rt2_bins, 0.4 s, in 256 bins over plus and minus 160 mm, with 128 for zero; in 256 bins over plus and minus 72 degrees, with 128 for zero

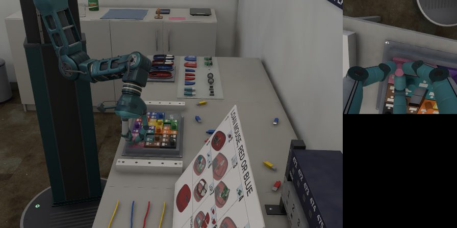R 375 226 48, 1 1 -100, -82 58 -1, 10, tips 0 -15 153, 11 7 152, -11 6 153. Base. Camera 1399 95 687, -85 22 -47, 24 97 0

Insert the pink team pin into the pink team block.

0 128 128 130 128 128 128 227 128 124 129 132 131 129 123 131 129 128 128 128
